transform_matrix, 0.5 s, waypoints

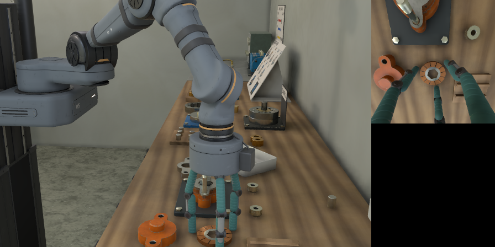R 537 -333 864, 1 -1 -100, 74 67 0, 81. Base. Camera 549 -1053 1295, -9 96 -28, 100 10 0
matrix: -0.670 0.742 0.008 0.537 0.742 0.670 -0.008 -0.333 -0.012 0.001 -1.000 0.864; gripper: 0.081
base: 0.000 0.000 0.000

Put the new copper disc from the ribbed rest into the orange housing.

matrix: -0.670 0.742 0.009 0.537 0.742 0.670 -0.008 -0.333 -0.012 0.001 -1.000 0.863; gripper: 0.059
